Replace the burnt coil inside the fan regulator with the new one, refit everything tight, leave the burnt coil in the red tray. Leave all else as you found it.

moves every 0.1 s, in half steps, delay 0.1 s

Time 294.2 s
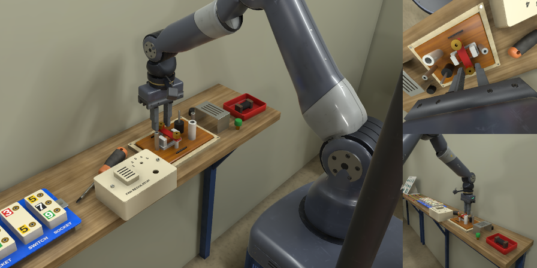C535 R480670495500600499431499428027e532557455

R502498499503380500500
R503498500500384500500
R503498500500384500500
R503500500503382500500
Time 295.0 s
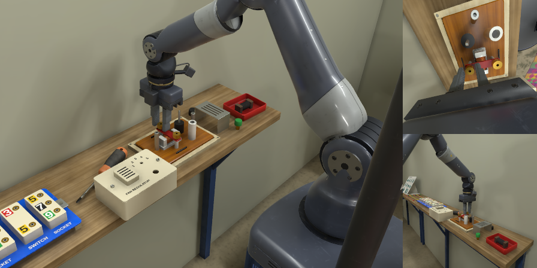C535 R480670495500600500584500446027e532557454

R503498500502380499500
R503500500503382500500
R502498499501392502473
R502498499500430500500
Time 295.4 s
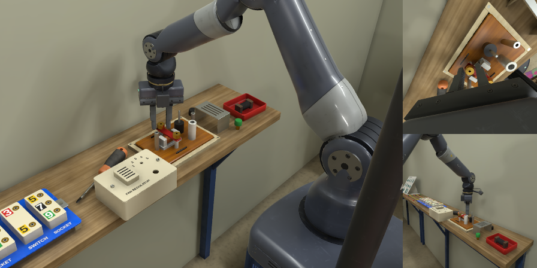C535 R480670495500600500595500531027e532557454

hold
hold
hold
hold
R503500500500548500500
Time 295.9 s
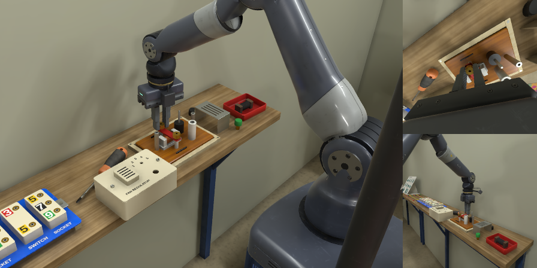C535 R480670495500600500581500558017e532557454

R503500500498598501500
R503500500498616501500
R503500500498616501500
R503500500498616501500
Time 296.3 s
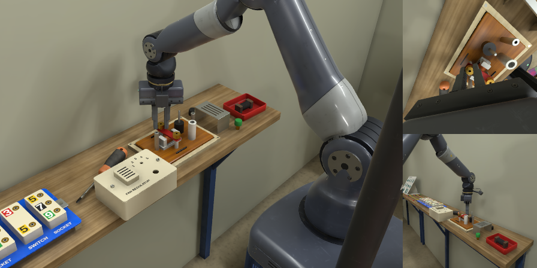C535 R480670495500600500600500505017e532557454

R503500500498620501500
R503500500498618501500
R503500500498620501500
R503500500498620501500
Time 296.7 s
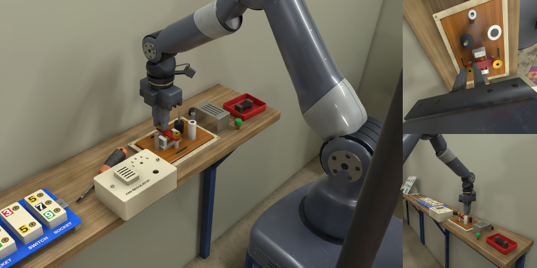C535 R480670495500600501568500427017e532557454

R503500500497618502500
R503500500497618502500
R503500500498620501500
R503500500497620500500
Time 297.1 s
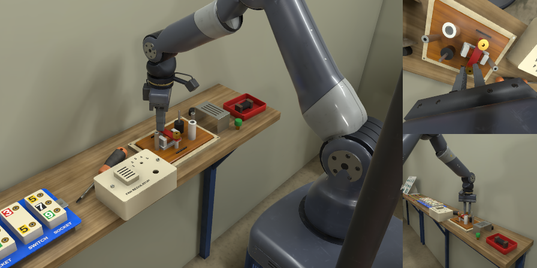C535 R480670495499600500487500401017e532557454

R502500499497618500500
R502500499497620500500
R502500499498618501500
R502500499497616502500
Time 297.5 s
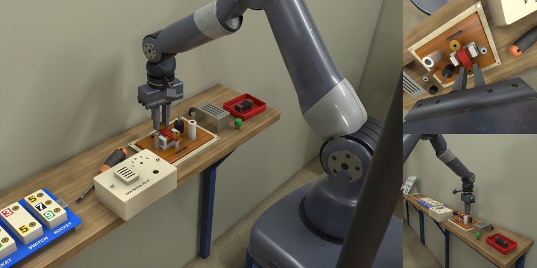C535 R480670495500600501414500448017e532557454

R502500499497620502500
R502500499497620502500
R502500499498616501500
R502500499498618501500
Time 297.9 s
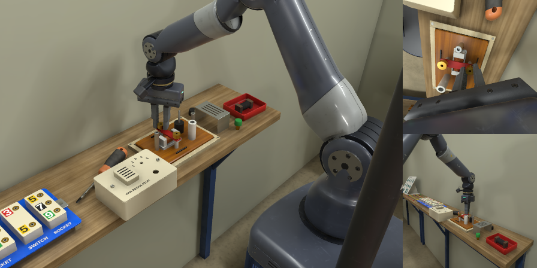C535 R480670495500600500402500522017e532557454

R502500499498620501500
R502500499498618501500
R502500499497616502500
R502500499497618502500
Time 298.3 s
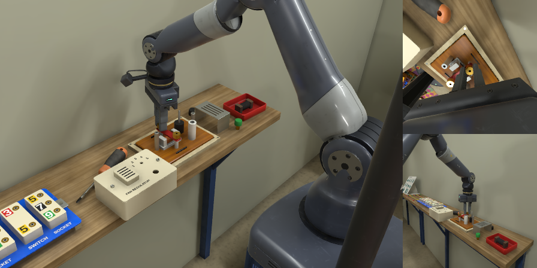C535 R480670495500600501464500593017e532557454

R502500499498610501510
R502500499498570501500
R502498499498526501500
R503498500
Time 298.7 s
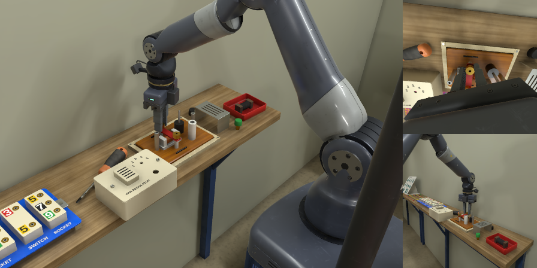C535 R480670495499600500536500593026e532557454

hold
hold
hold
R503498500502450499500
R503498500502402499500
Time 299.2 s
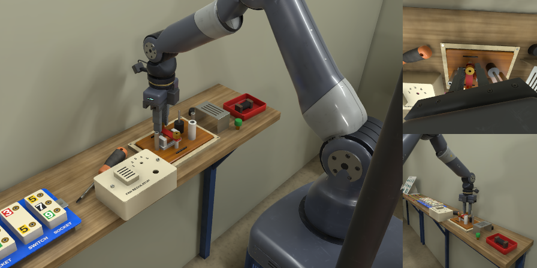C535 R480670495499600500538500592027e532557454

R502498499500384500500
R502498499501384502500
R502498499501380502500
R502498499503380500500
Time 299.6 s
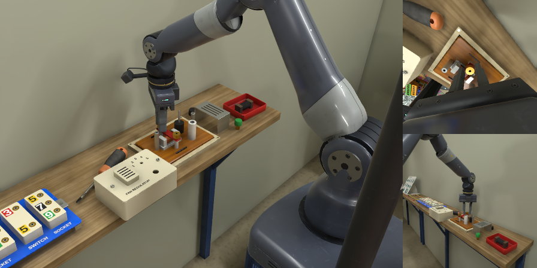C535 R480670495500600500461500592027e532557454

R503500500503384500500
R503500500500382500500
R503498500500382500500
R502498499503382500500
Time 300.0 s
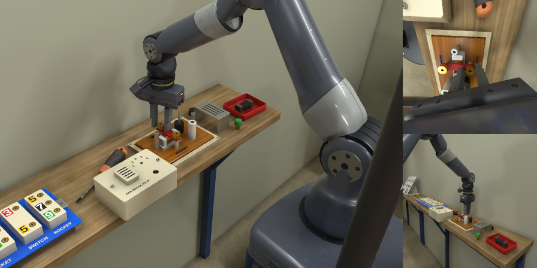C535 R480670495500600500404500528027e532557454

R502498499503382500500
R502498499500380500500
R503498500500382500500
R503500500503382500500
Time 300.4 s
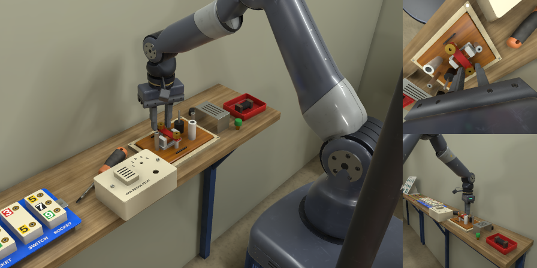C535 R480670495500600500417500444027e532557454

R503500500503384500500
R502498499502382499500
R502498499500382500500
R502498499501382502500
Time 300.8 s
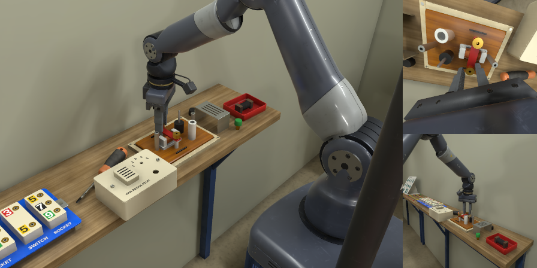C535 R480670495500600500491500400027e532557454

R503498500501382502500
R503498500503382500500
R503500500503384500500
R502498499503380500500
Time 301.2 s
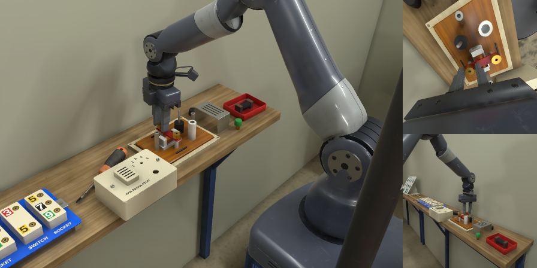C535 R480670495500600500570500428027e532557454

R502498499502380499500
R502498499502380499500
R503500500501380502500
R503498500501390502473
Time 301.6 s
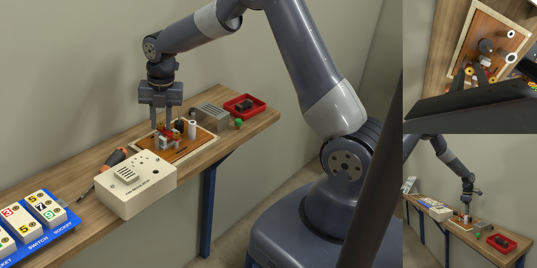C535 R480670495500600500600500498027e532557454

R503498500500430500500
R502498499500474500500
hold
hold
